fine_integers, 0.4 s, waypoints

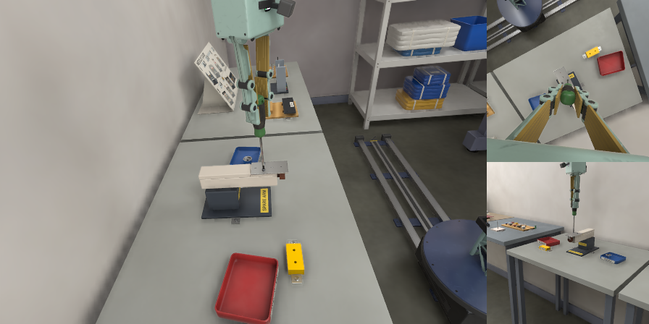R 910 142 306, 0 0 -100, 56 83 0, 30. Camera 882 706 570, 11 -80 -58, -99 -6 -11
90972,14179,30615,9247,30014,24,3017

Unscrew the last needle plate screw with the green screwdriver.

90983,14240,30612,929,31456,-65,2169
